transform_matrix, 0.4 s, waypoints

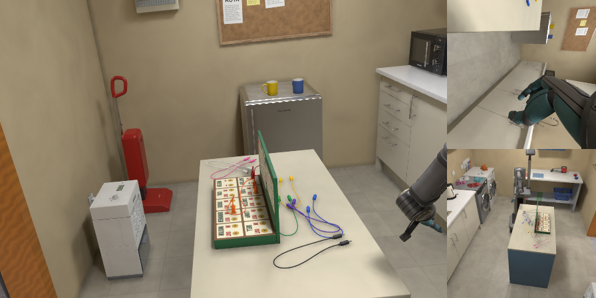R 429 -137 111, -11 -70 -71, 99 -16 0, 16, tips 13 19 104, 13 60 105, 5 36 62. Base. Camera -367 552 756, 92 -13 -37, -18 -98 -9
matrix: 0.110 0.987 -0.113 0.429 0.699 -0.158 -0.698 -0.137 -0.707 -0.002 -0.708 0.111; gripper: 0.016; thumb: 0.013 0.019 0.104; index: 0.013 0.060 0.105; middle: 0.005 0.036 0.062
base: 0.000 0.000 0.000

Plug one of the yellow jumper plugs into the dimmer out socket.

matrix: 0.111 0.987 -0.113 0.429 0.699 -0.158 -0.697 -0.137 -0.706 -0.002 -0.708 0.111; gripper: 0.017; index: 0.013 0.059 0.105
base: 0.005 -0.058 0.182
